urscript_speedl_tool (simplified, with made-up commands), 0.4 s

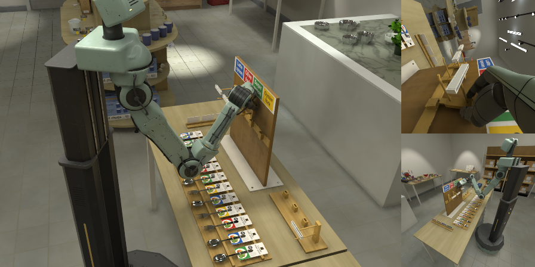R 251 843 1501, 60 71 37, -27 -25 93, 7, tips 20 39 148, 21 76 150, 8 54 76, -14 51 67. Base. Camera 1201, 1 55 83, 100 -2 0

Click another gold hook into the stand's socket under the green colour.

speedl(in_tool([0.004, -0.005, 0.008, -0.02, -0.01, 0.01]), a=5)
rq_move(255)
set_thumb([0.000, 0.000, 0.000])
set_index([0.000, 0.000, 0.000])
set_middle([0.000, 0.000, 0.000])
set_ring([0.000, 0.000, 0.000])
set_base([0.000, 0.000, 0.000])
